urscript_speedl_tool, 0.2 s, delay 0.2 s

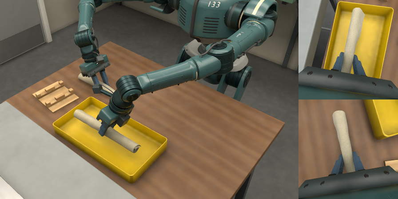R -184 829 1034, 28 93 -25, -66 0 -75, 28. L -139 775 745, -39 91 11, 60 17 78, 28. Base. Camera 1697, 0 65 76, 100 0 0

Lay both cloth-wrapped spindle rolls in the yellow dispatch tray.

speedl(in_tool([0.057, 0.012, -0.145, 0.00, 0.00, 0.00]), a=5) # right
rq_move(254) # right
speedl(in_tool([-0.033, 0.029, 0.080, 0.00, 0.00, 0.00]), a=5) # left
rq_move(255) # left
set_base([0.000, 0.000, 0.00])
